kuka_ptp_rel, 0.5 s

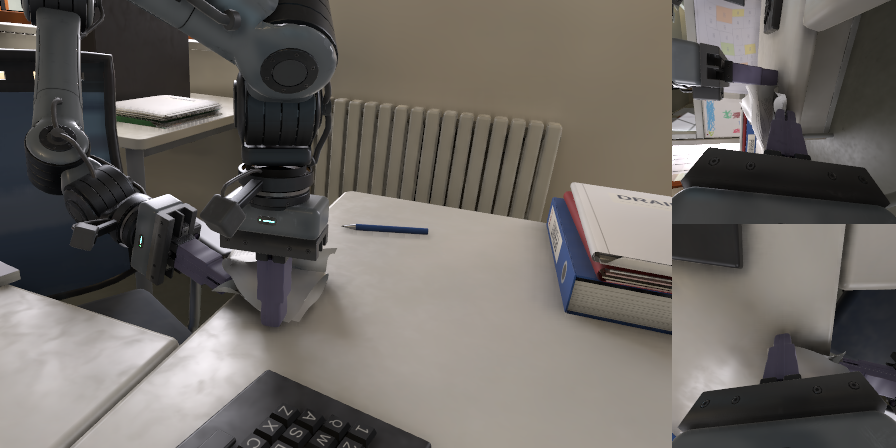R joints 43 15 -70 56 -62 -38 24, 475 -116 14, 2 0 -100, -100 3 -2, 0. L joints -4 -5 -54 50 39 19 109, 394 -54 7, 92 -29 -26, -25 8 -96, 2. Torso joints 529. Base. Camera 599 -557 291, -14 92 -36, 98 18 7

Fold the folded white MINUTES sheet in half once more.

R: PTP_REL {A1 -1.73, A2 -0.76, A3 1.76, A4 1.89, A5 -0.81, A6 -3.06, A7 7.11}
R: GRIP(35.8)
L: PTP_REL {A1 0.54, A2 7.63, A3 -2.27, A4 6.20, A5 -5.57, A6 -0.94, A7 0.80}
L: GRIP(0.0)
